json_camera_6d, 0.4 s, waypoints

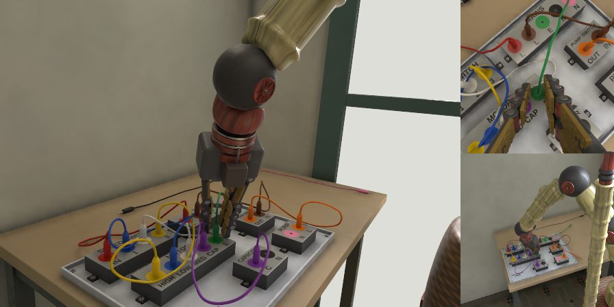R -26 122 592, -16 79 59, 96 -1 27, 22. Camera 316, 6 -97 -22
{"arm": {"position": [-0.026, 0.122, 0.592], "rotation": [-0.220, -0.611, 0.760, 0.962, -0.008, 0.272], "gripper": 0.022}}

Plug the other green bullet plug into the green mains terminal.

{"arm": {"position": [-0.019, 0.032, 0.600], "rotation": [0.000, -0.417, 0.909, 0.998, 0.052, 0.024], "gripper": 0.022}}
